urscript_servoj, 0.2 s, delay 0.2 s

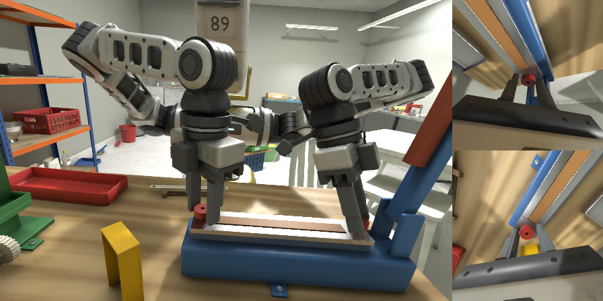R joints 127 9 -114 78 -50 84 -77, 452 -9 99, -1 1 -100, 69 72 0, 36. L joints 133 41 -117 109 -82 93 -69, 449 234 102, 27 33 -91, -78 62 0, 36. Torso joints 220. Base. Camera 742 23 295, -95 -1 -32, -3 100 7
servoj([2.2213, 0.1490, -1.9916, 1.3581, -0.8668, 1.4579, -1.3496]) # right
rq_move(171) # right
servoj([2.3239, 0.7084, -2.0377, 1.8968, -1.4395, 1.6234, -1.2056]) # left
rq_move(170) # left
set_torso([0.220])
set_base([0.000, 0.000, 0.0000])

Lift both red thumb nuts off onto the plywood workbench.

servoj([2.3066, 0.1099, -2.1195, 1.3676, -0.7465, 1.3814, -0.6510]) # right
servoj([2.3160, 0.9659, -1.9664, 2.0442, -1.5025, 1.4199, -1.9769]) # left
set_base([0.000, 0.000, 0.0001])
